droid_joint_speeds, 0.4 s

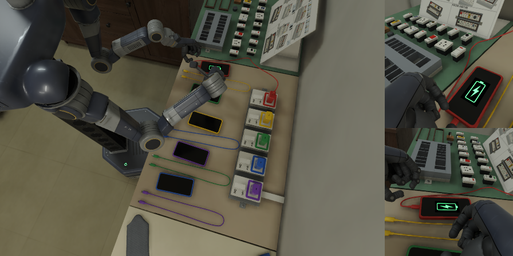R joints 15 39 -35 77 56 -85 -13, 503 -14 102, -34 26 -90, 68 73 -5, 10, tips 18 29 106, 18 65 107, 7 43 74, -10 40 66, -21 39 59. L joints 68 -10 -70 113 -9 -64 45, 476 139 68, 27 -43 -86, -82 -58 3, 11, tips 17 -28 106, 18 -65 107, 6 -43 75, -10 -41 67, -21 -39 60. Torso joints 578. Base. Camera 395 -549 920, 2 36 -93, 99 -15 -4

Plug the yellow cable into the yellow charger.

[0.18, -0.50, -0.15, 0.25, 0.05, -0.14, -0.67, 0.89, 0.000, 0.000, 0.000, 0.000, 0.000, 0.000, 0.000, 0.000, 0.000, 0.000, 0.000, 0.000, 0.000, 0.000, 0.000, 0.03, 0.78, 0.03, -0.23, 1.46, -0.24, -0.97, 0.88, 0.000, 0.000, 0.000, 0.000, 0.000, 0.000, 0.000, 0.000, 0.000, 0.000, 0.000, 0.000, 0.000, 0.000, 0.000, -0.001, 0.000, 0.000, 0.000]
